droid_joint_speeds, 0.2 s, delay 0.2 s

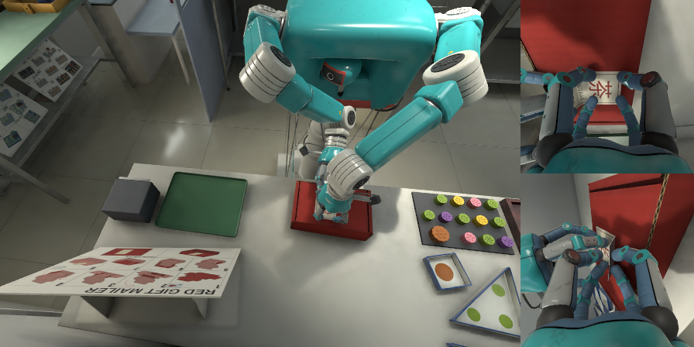R joints 109 19 -112 117 40 -91 6, 466 -46 87, 86 -9 -50, -28 74 -62, 20, tips 0 -17 123, 17 0 122, 0 16 123, -16 0 123. L joints 111 6 -113 48 -48 70 92, 523 -44 79, -1 0 -100, 78 63 0, 42, tips 0 26 123, 29 0 124, 0 -29 124, -27 0 123. Torso joints 381. Base. Camera 815 -180 732, -52 -9 -85, -11 99 -4

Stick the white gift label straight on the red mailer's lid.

[0.01, 0.01, 0.01, 0.02, 0.01, 0.00, -0.01, 0.83, 0.000, 0.000, 0.000, -0.005, 0.000, 0.004, 0.000, 0.000, 0.000, 0.000, 0.000, 0.000, 0.00, 0.00, 0.00, 0.00, 0.00, 0.00, 0.00, 0.67, 0.000, 0.000, 0.000, -0.006, 0.000, 0.000, 0.000, 0.006, 0.000, 0.000, 0.000, 0.000, 0.000, 0.000, 0.000, 0.00]
